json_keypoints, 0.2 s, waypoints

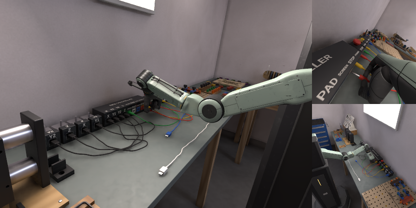R 1 -729 18, -3 -12 -99, -100 -3 4, 0, tips 22 43 127, 24 69 130, 8 54 75, -14 52 68. Base. Camera 831 -130 425, -78 -53 -33, -58 81 9
{"arm": {"points": [5.5, -715.2, 137.3, 11.5, -729.1, 17.8, -8.6, -729.8, 18.6], "thumb": [21.9, 42.6, 127.3], "index": [24.4, 69.1, 129.9], "middle": [8.3, 54.4, 75.3], "ring": [-13.5, 52.1, 67.6]}, "base": [0.0, 0.0, 0.000]}

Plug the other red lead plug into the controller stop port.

{"arm": {"points": [4.6, -718.4, 138.0, 10.9, -732.4, 18.6, -9.5, -733.0, 19.3], "thumb": [23.2, 51.5, 123.3], "index": [25.6, 61.1, 125.9], "middle": [8.3, 53.8, 75.9], "ring": [-13.5, 52.2, 67.6]}}
